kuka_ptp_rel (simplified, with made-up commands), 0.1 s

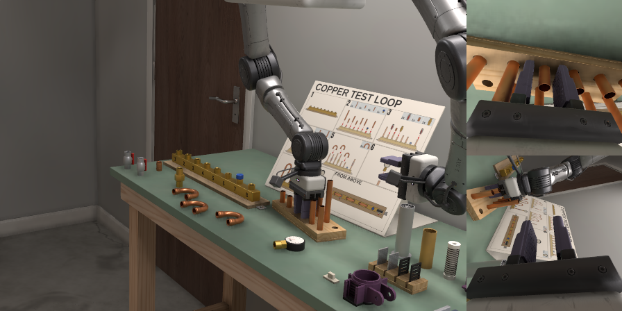R joints -30 53 -33 94 146 -67 -55, 104 -245 233, 0 100 -1, 0 1 100, 27. L joints 21 16 -107 88 16 -67 87, 118 27 43, 0 0 -100, 22 97 0, 29. Torso joints 721. Base. Camera -902 -1077 586, 56 79 -26, 82 -57 5

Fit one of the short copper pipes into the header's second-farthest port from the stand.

L: GRIP(0.5)
